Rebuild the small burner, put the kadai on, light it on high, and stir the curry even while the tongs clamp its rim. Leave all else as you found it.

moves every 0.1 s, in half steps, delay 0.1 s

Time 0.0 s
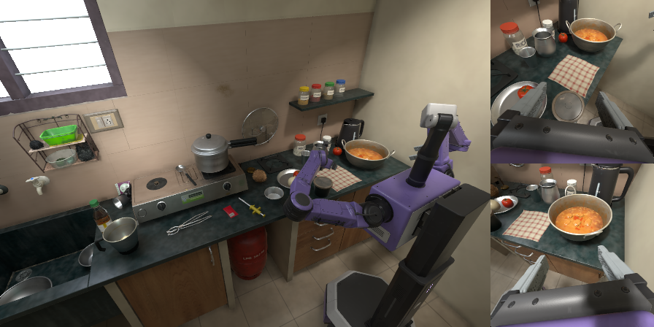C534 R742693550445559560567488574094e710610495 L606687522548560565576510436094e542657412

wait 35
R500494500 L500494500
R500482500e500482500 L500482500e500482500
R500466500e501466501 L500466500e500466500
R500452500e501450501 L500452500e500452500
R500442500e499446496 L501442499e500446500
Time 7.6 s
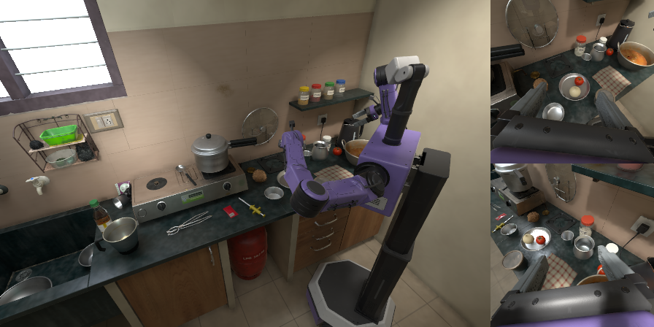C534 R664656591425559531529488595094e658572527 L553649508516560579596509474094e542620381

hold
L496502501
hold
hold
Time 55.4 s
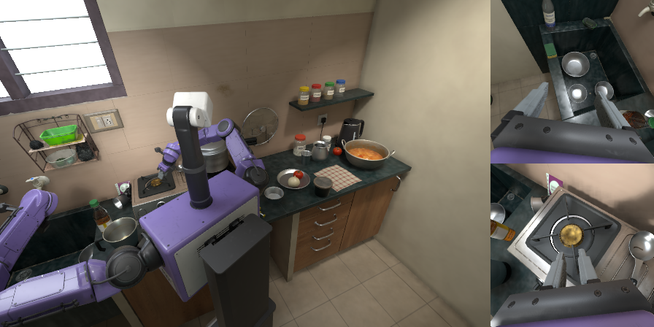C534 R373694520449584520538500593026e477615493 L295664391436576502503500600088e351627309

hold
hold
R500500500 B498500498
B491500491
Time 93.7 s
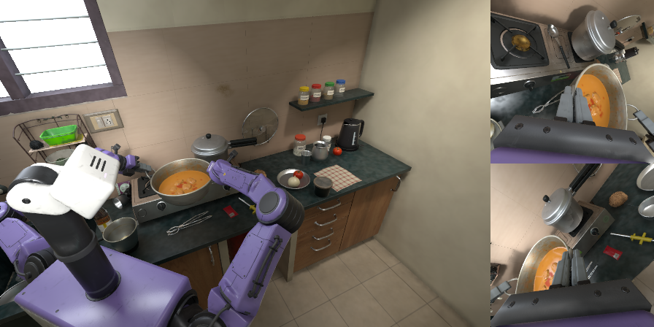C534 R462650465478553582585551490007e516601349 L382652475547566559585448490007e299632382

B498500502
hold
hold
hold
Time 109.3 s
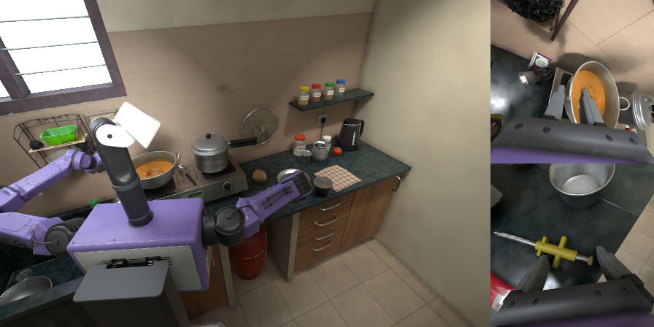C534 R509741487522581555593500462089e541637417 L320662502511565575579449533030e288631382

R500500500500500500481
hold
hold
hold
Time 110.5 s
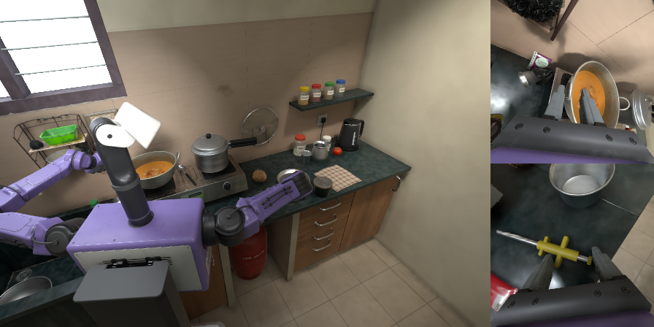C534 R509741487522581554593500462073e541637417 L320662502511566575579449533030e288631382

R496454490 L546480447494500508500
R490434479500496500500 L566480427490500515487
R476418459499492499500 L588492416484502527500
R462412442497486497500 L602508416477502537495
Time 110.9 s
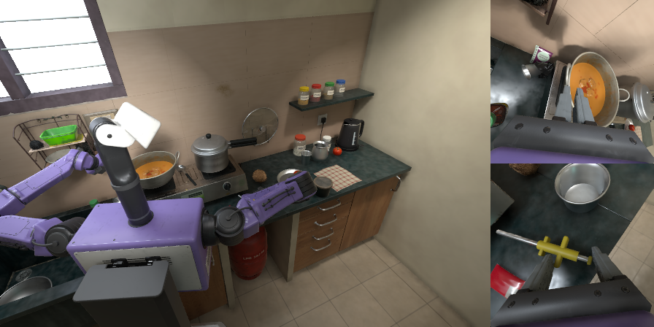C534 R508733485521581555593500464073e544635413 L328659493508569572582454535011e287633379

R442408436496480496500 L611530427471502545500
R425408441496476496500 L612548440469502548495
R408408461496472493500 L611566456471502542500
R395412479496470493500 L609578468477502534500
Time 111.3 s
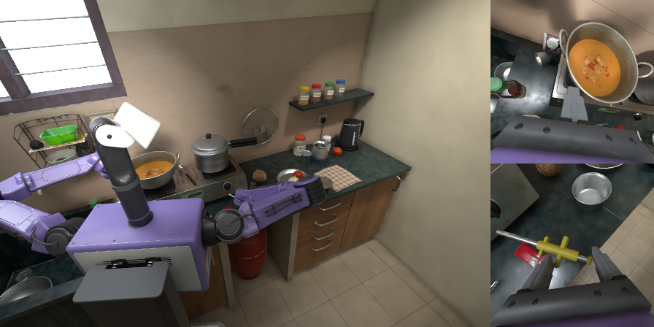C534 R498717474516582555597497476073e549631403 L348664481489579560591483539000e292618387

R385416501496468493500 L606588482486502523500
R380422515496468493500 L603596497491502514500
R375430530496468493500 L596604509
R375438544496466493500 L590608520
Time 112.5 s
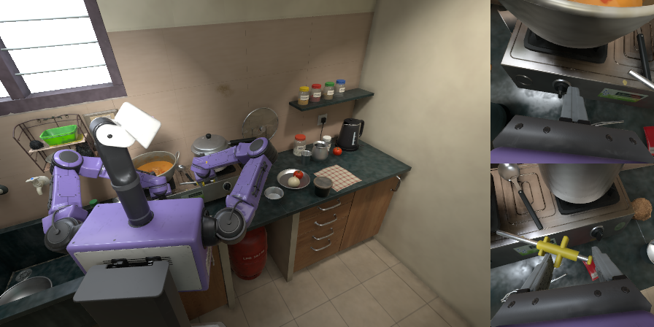C534 R441693503498584553594484529073e511612435 L383705486477582553592500539000e330613432

R451520593501486499500
R467516566
R481508535
R491502514501498501500
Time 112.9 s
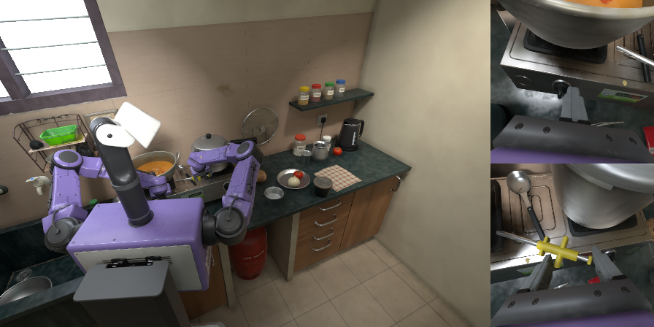C534 R433696518496585553592483536073e499618442 L383705486478582553592500539000e330613432

hold
hold
hold
hold
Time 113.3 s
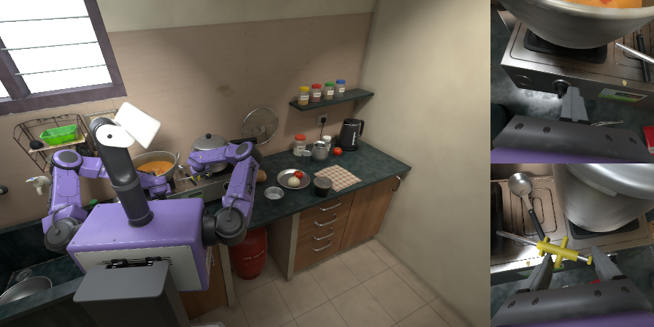C534 R432696519495585553592483536073e498619443 L383705486478582553592500539000e330613432

hold
hold
R494502500 L499506499
R486504500 L499516499
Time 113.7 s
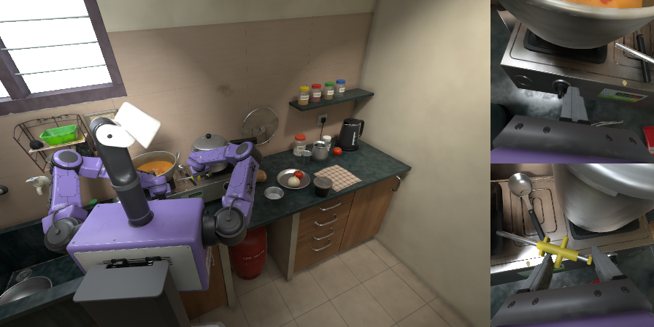C534 R432696519495584553592483536073e498620443 L383705486478582553592500539000e330613432

R472506503 L499532499
R463508505 L499542499
R455510505 L499546499
R452510505 L499542499
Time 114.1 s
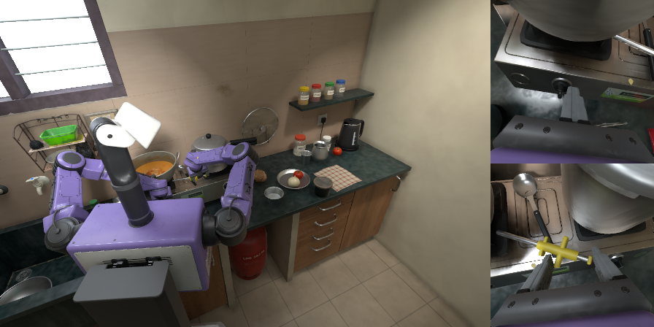C534 R427698519495585553592483536073e494621444 L382710486478582553592500539000e330616433

R448508504 L499532499
R449506502 L497522497
R450504504 L496512499
R453502504 L494506497
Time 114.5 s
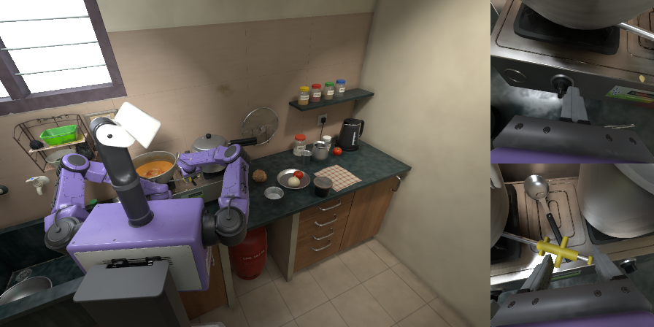C534 R418699520495585553592483536073e487623446 L382716486478582553592500539000e331620435

R463502503 L492502497
R473502501 L489500494
R486500500 L487498496
R494500500501498501500 L487498493
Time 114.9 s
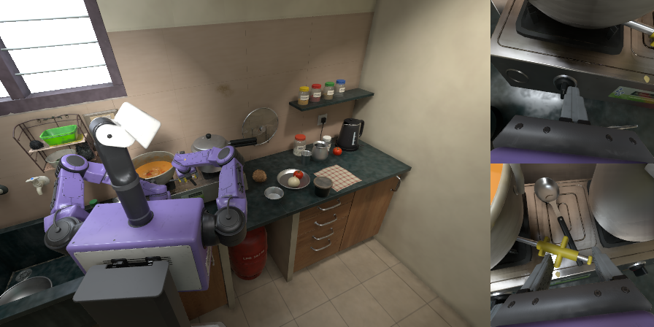C534 R412700521495585553592483536073e480625446 L380717485478582553592500539000e330620435

L487498493
L486500491
L485502490
L485506490
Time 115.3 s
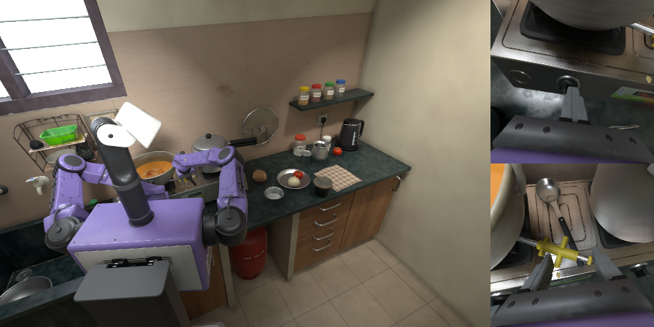C534 R412700521494584553591483537073e480625446 L379716484478582553592500538000e328619434

L486508491
L487510493
L489510494
L490512493
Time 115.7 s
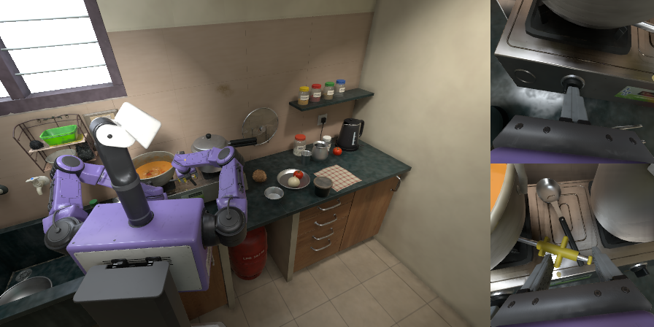C534 R412700521494584554591483537073e480625446 L377717483478582553592500539000e327620433

L492510494
L493510496
hold
hold
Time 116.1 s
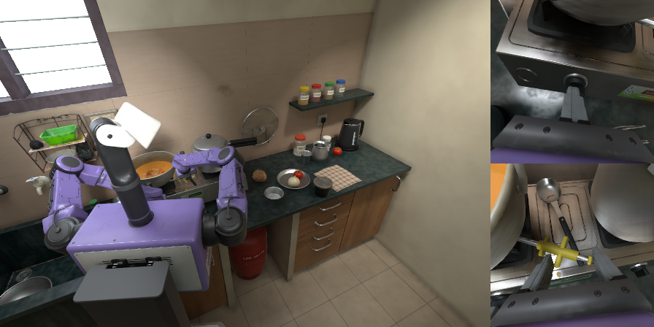C534 R412700521494584554591483537073e480625446 L376718482478582553592500539000e326620433

hold
hold
hold
hold
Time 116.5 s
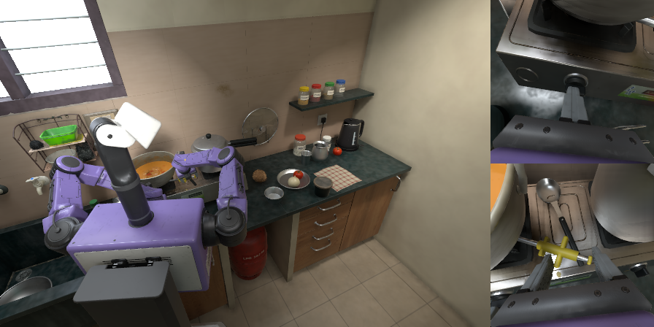C534 R412700521494584554591483537073e480625446 L376718482478582553592500539000e326620433

hold
hold
hold
R499500501500500500490
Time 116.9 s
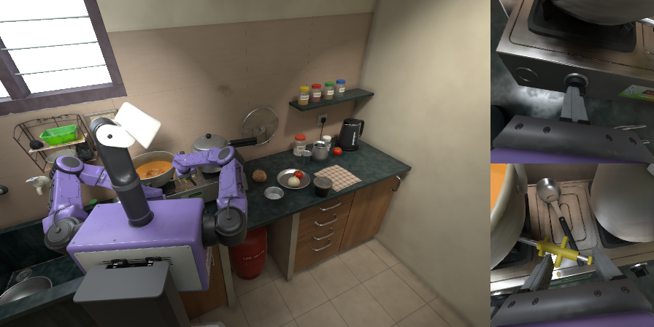C534 R412700521494584554591483537073e480625446 L376718482478582553592500539000e326620433

hold
hold
hold
R500500500500500500494
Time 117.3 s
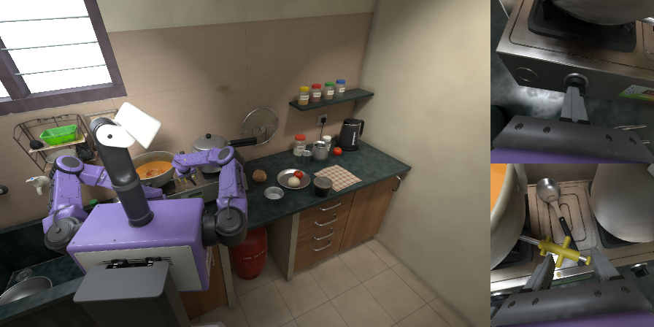C534 R412700521494584554591483537068e480625446 L376718482478582553592500539000e326620433

hold
hold
hold
hold
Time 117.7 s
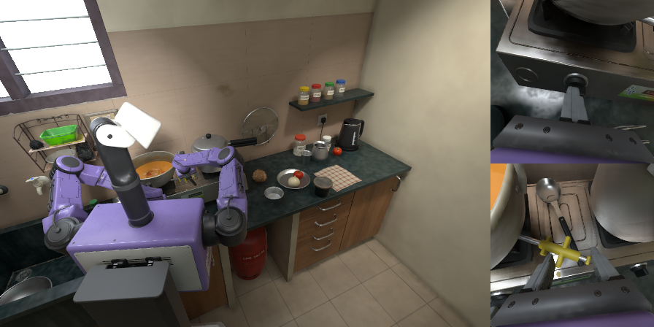C534 R412700521494584554591483537067e480625446 L376718482478582553592500539000e326620433

hold
hold
hold
R496500501
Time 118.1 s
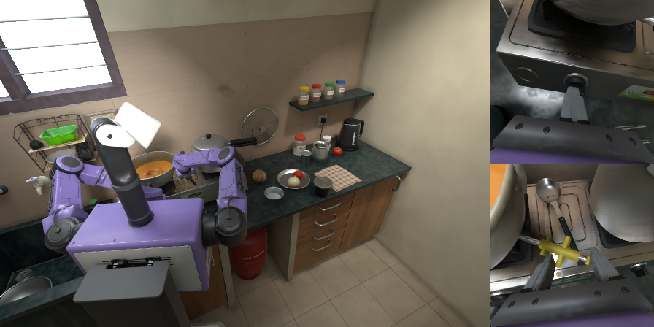C534 R412700521494584554591483537067e480625446 L376718482478582553592500539000e326620433

hold
hold
hold
hold
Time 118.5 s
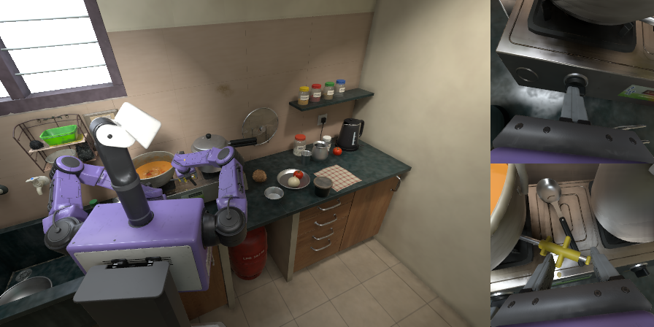C534 R412700521494584554591483537067e480625446 L376718482478582553592500539000e326620433

L497494500
L499484501
L503468506501504501500
L514462509507510504500
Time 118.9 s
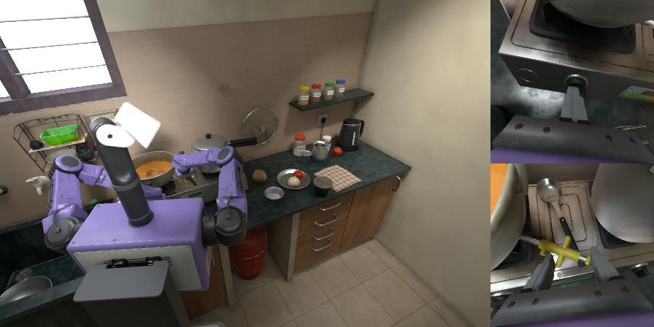C534 R411700521494584553591483537067e480626446 L376717482478582553592500539000e326620432

R501498499 L532470516517522509500
L552486524530532513500
L566498530541538516500
L573502532552538516500
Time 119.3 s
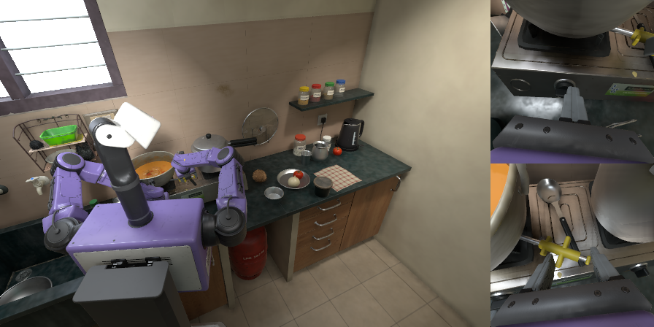C534 R411700521494584554591483537067e480625446 L382712485482574565597501526000e329617433

L572492525561532513500
L562480512568522509500
L542468497569510505500
L524464487565500500500e633510512
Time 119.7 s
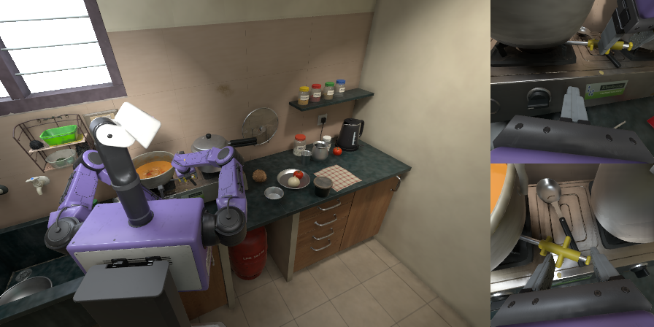C534 R412700521494584553591483537067e480625446 L393711489490544589599504509000e346619439

L506468483552494499500
L499474484537492497500
L494484489521492499500
hold
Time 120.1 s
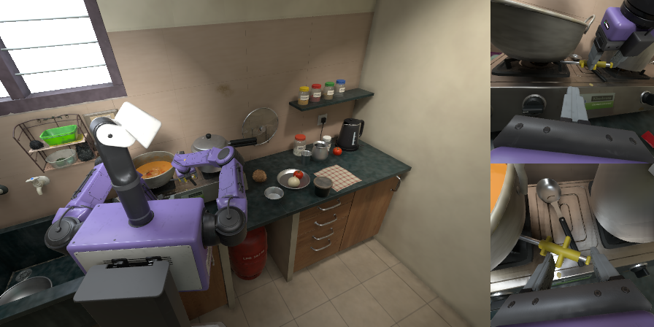C534 R412700521494584554591483537067e480625446 L395705487488517598599500512000e365620441

hold
hold
hold
hold
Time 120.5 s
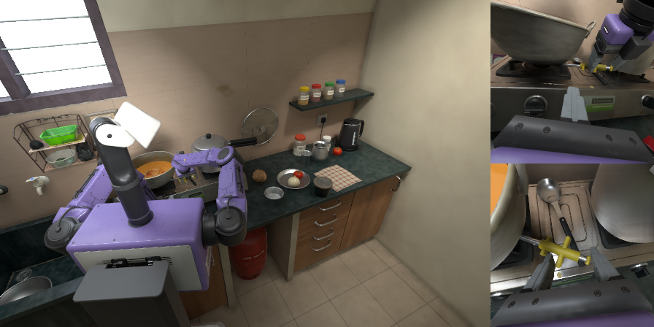C534 R412700521494584553591483537067e480625446 L394705486486514598599500514000e368621440

hold
hold
L500500500
L499502501
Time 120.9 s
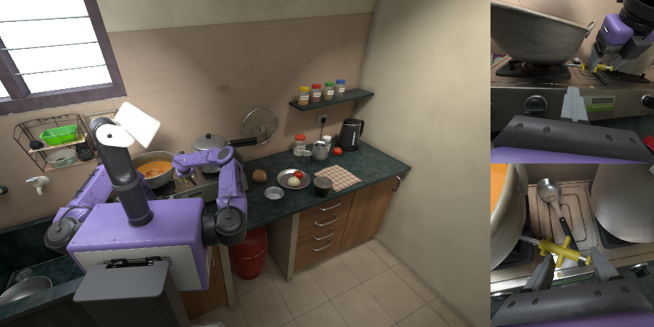C534 R412700521494584553591483537067e480625446 L395705486486514598599500514000e368621440

hold
hold
hold
R500500500500500500510
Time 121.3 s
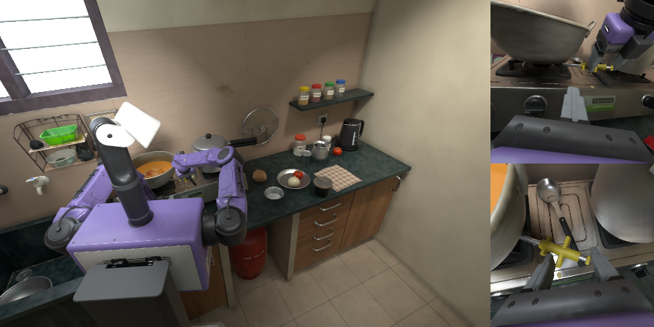C534 R412700521494584553591483537067e480625446 L394705487486514598599500514000e368621440

R500500500500500500505
hold
hold
hold
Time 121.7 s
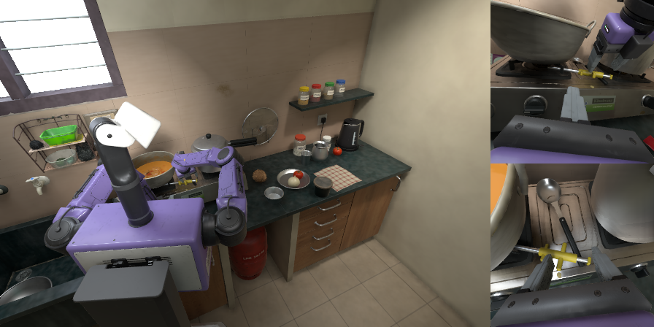C534 R412700521494584553591483537072e480625446 L394705487486514598599500514000e368621440

hold
hold
hold
R500500500500500500490
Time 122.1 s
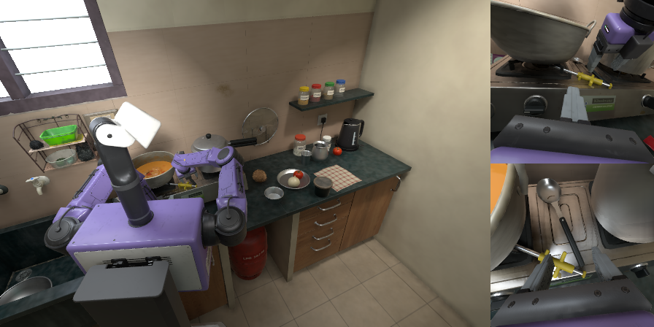C534 R412700521494584553591483537072e480625446 L394705487486514598599500514000e368621440

hold
hold
hold
hold
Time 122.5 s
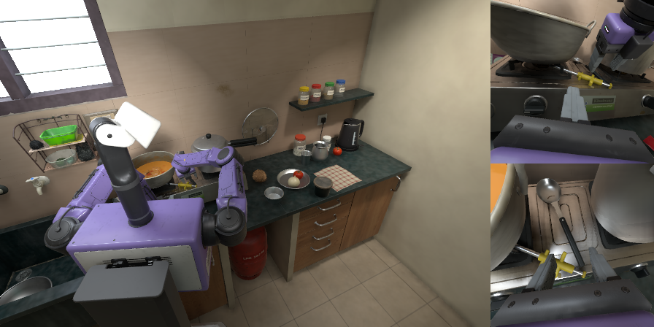C534 R412700521494584553591483537062e480626446 L394705487486514598599500514000e368621440

hold
hold
hold
hold
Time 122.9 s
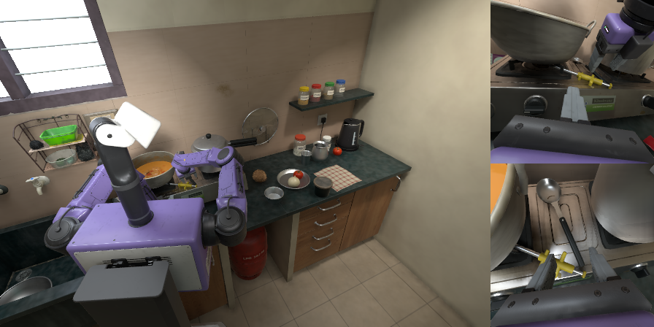C534 R412700521494584553591483537062e480626446 L394705487486514598599500514000e368621440

hold
hold
R501498499
hold
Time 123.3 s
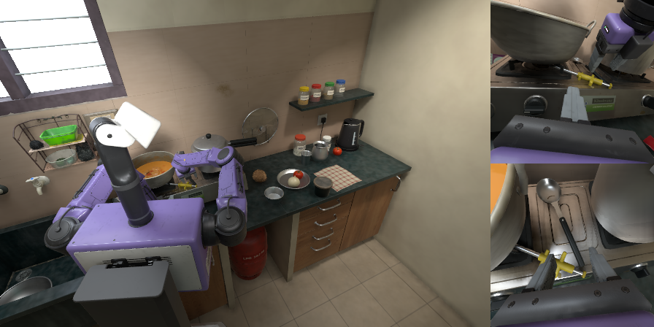C534 R412700521494584553591483537062e480626446 L394705487486514598599500514000e368621440

R501498499
hold
hold
R500500500500500500510
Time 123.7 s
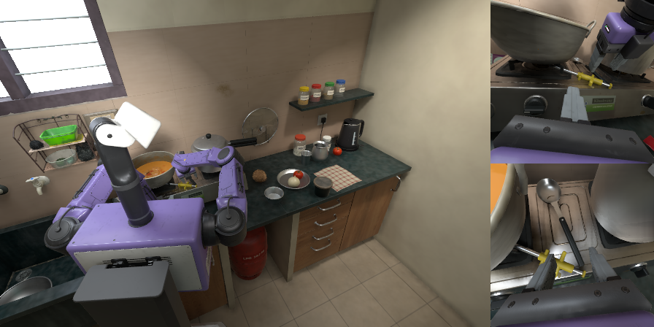C534 R412700521494584553591483537062e480625446 L394705487486514598599500514000e368621440

hold
hold
hold
hold
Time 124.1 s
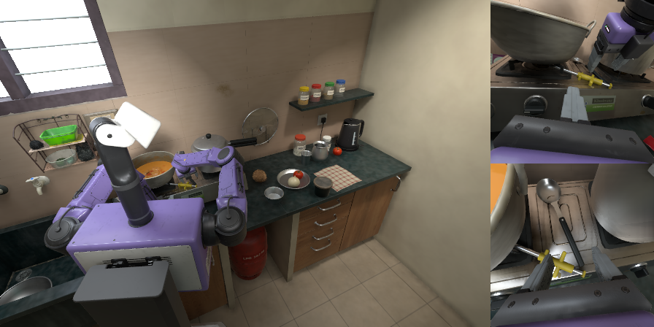C534 R412700521494584553591483537072e480625446 L394705487486514598599500514000e368621440

hold
hold
hold
R499500499500500500490
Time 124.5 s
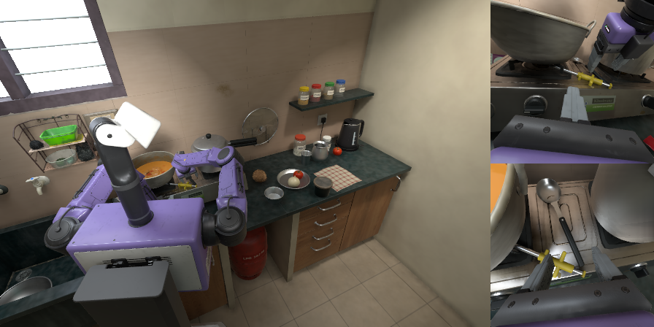C534 R412700521494584553591483537072e480625446 L394705487486514598599500514000e368621440

hold
hold
hold
hold
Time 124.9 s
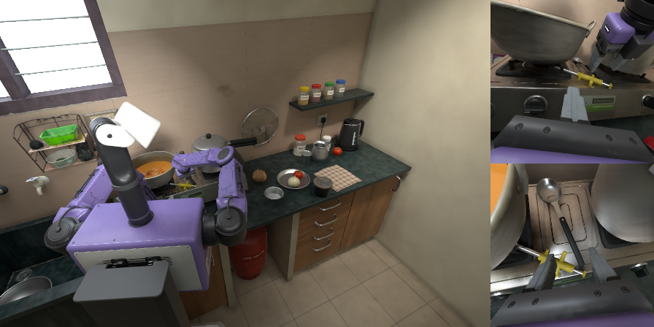C534 R412700521494584553591483537062e480625446 L394705487486514598599500514000e368621440

hold
hold
hold
hold
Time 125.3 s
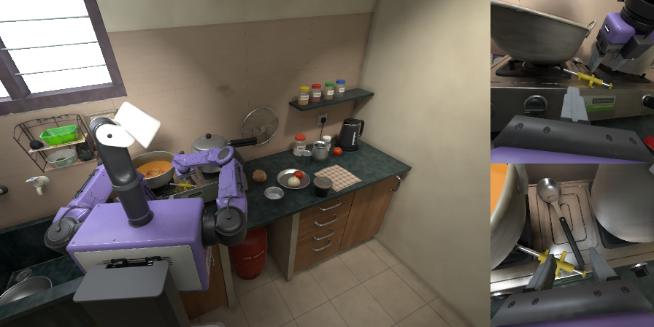C534 R412700521494584553591483537062e480625446 L394705487486514598599500514000e368621440

hold
R503502494500502503511
R503504486501504507522
R504508476503506514500
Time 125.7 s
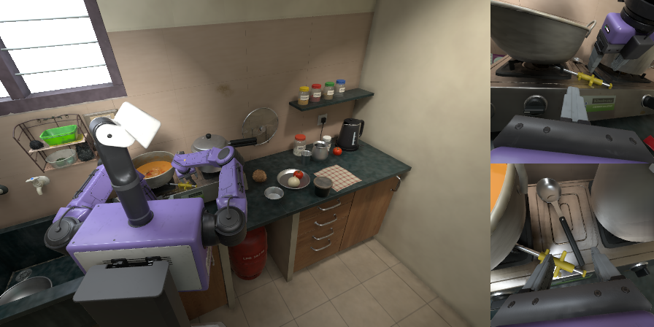C534 R412700520494584553592484536084e480625446 L394705487486514598599500514000e368621440

R507512468504508518506
R507516462503510523500
R507518462503510523500
R504522473501508518500
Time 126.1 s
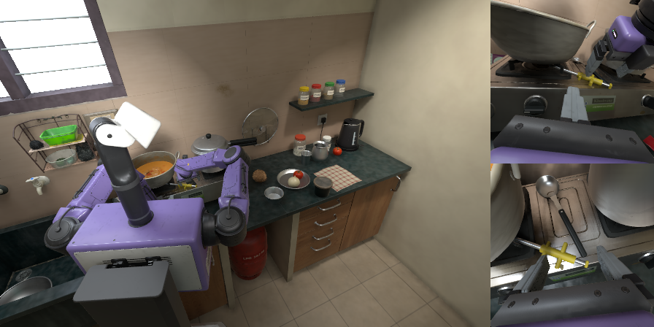C534 R413702515487582556595494531090e486625446 L394705487486514598599500514000e368621440

R502526484501506513500
R497530500
R496528510500502503500
R496524516
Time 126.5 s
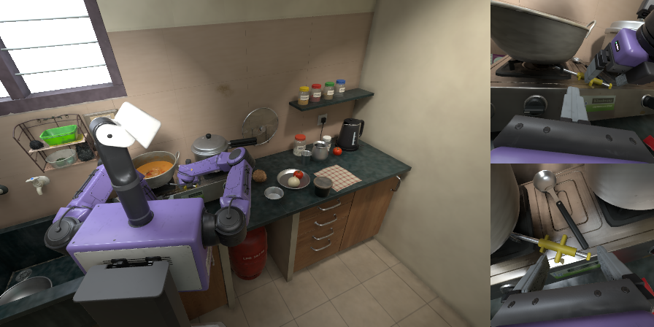C534 R413707512483581557596501528090e490627446 L394705487486514598599500514000e368621440

R497518511
hold
hold
hold
